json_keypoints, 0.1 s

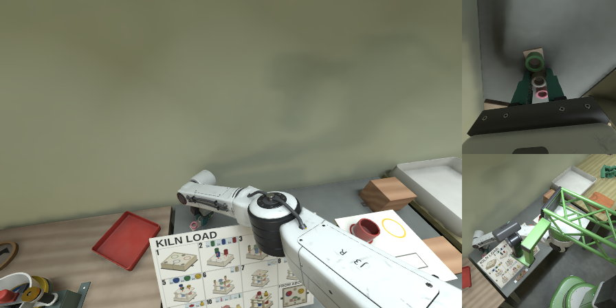R 912 174 776, -7 15 -99, -92 -40 0, 29. Base. Camera 522 169 1488, 71 -23 -67, -31 -95 0
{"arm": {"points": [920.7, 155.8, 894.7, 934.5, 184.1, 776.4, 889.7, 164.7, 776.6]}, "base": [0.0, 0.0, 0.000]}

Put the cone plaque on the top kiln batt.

{"arm": {"points": [920.1, 155.6, 898.3, 929.9, 182.1, 780.0, 893.2, 166.2, 780.1]}}
